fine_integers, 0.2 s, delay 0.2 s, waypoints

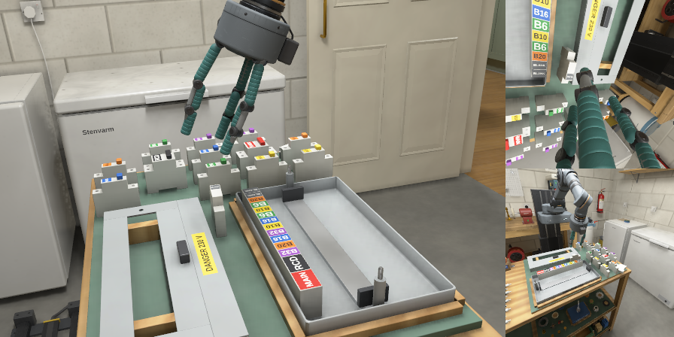R 547 31 177, -42 4 -91, -52 -83 21, 66. Base. Camera 438 -686 428, 21 89 -40, 97 -25 -5
54697,3104,17675,28463,-8814,-6471,6584,0,0,0

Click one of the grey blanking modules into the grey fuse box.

54721,3020,12849,28473,-8863,-6401,6584,-3,3,0
